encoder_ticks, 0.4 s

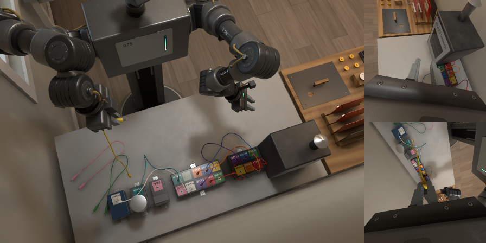R joints 159 20 -123 86 -73 68 -103, 452 -166 685, 5 26 -96, -98 19 0, 11. L joints 120 7 -147 142 -79 -11 -81, 416 370 301, 28 65 -70, 92 -39 0, 26. Torso joints 844. Base. Camera 778 -96 1489, -31 13 -94, 32 95 2
3855,2273,645,3030,1217,2822,874,11,3417,2126,379,3665,1151,1926,1123,26,844,0,0,2048

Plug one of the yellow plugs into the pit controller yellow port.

3855,2273,645,3030,1217,2822,874,0,3417,2126,380,3665,1151,1926,1124,26,844,0,0,2048
